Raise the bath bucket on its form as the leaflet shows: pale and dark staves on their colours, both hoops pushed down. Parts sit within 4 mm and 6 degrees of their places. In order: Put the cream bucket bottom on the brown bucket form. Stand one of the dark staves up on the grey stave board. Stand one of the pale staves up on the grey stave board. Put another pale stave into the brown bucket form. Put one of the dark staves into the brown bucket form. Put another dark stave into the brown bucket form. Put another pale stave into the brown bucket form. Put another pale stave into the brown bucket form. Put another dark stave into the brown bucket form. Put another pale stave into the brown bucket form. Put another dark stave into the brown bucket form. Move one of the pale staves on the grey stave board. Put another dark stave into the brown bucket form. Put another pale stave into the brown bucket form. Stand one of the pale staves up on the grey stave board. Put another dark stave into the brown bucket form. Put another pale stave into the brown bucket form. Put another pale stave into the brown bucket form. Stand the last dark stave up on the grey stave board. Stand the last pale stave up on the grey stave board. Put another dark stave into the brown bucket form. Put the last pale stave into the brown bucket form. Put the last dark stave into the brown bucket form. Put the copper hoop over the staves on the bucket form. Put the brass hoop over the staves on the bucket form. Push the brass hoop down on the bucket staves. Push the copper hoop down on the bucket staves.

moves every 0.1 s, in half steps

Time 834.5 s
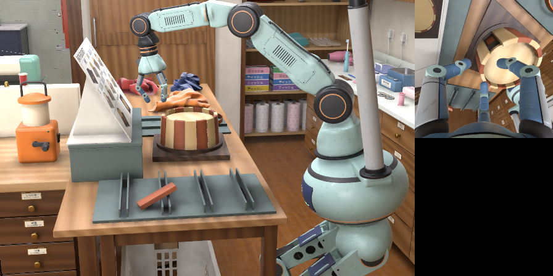C518 R457609715517599500598483508055t500465647i531517647m469518647e529540689

hold
B500498500
B502491500
B503482500
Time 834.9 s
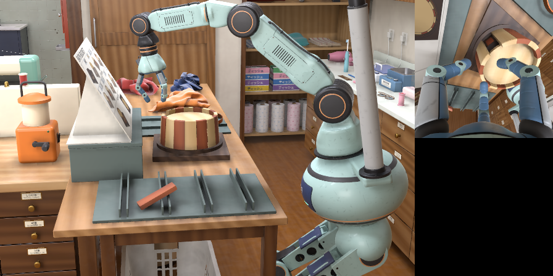C518 R456609718517599500598483508055t500465647i531517647m469518646e529540692

B504476500
B504475500
B504480500
B502489500
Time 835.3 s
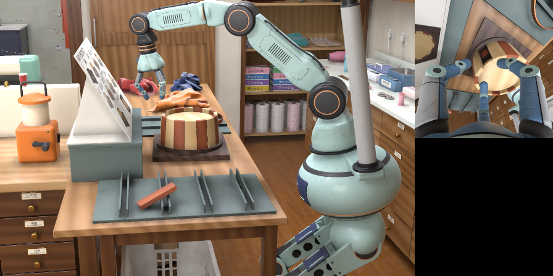C518 R455609727517599500598483508055t500465647i531517647m469518646e527540700

hold
hold
hold
hold
